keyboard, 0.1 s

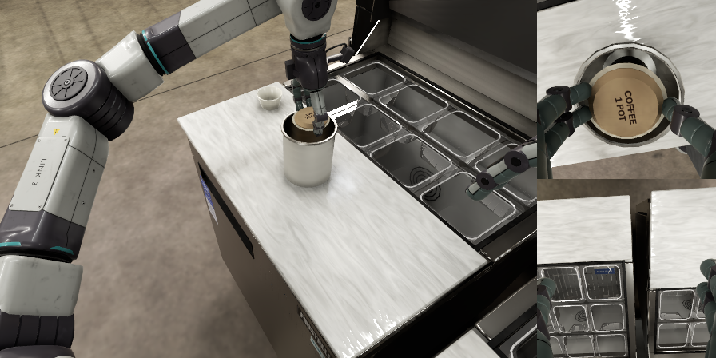R 218 234 142, 0 100 0, -51 0 86, 126, tips 0 -75 146, 12 74 147, -12 74 147. L 64 433 571, 7 100 5, 25 3 -97, 61, tips 0 40 145, 12 -38 146, -12 -39 146. Camera 599, -4 73 68, 100 5 0

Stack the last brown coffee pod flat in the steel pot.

L> x14
